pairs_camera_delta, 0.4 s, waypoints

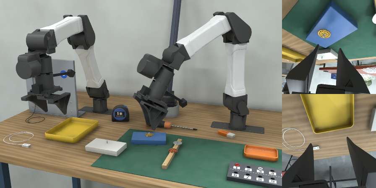R -299 55 1110, 1 96 28, 94 9 -34, 75. L 38 107 1105, -45 89 9, 36 27 -89, 44. Camera 1277, -1 -96 -28

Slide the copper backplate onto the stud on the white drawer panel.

L: position x=+43 y=+11 z=-70 rotation rx=-0.6 ry=-22.2 rz=-5.8
